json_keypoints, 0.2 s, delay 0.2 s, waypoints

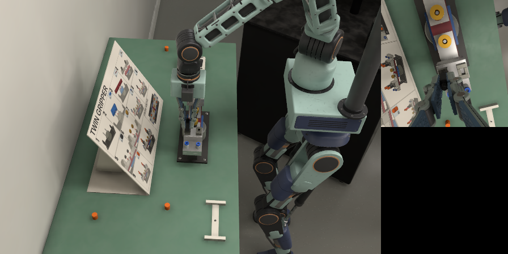R 421 204 163, 0 0 -100, -100 -1 0, 11. Base. Camera 360 1154 1144, 4 -69 -73, -100 -7 1
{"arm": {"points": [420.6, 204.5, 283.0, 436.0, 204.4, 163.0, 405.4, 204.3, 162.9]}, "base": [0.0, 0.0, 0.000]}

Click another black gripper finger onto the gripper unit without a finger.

{"arm": {"points": [420.3, 204.1, 283.9, 440.4, 204.2, 163.9, 399.5, 203.6, 164.0]}, "base": [-0.2, -0.2, 0.000]}
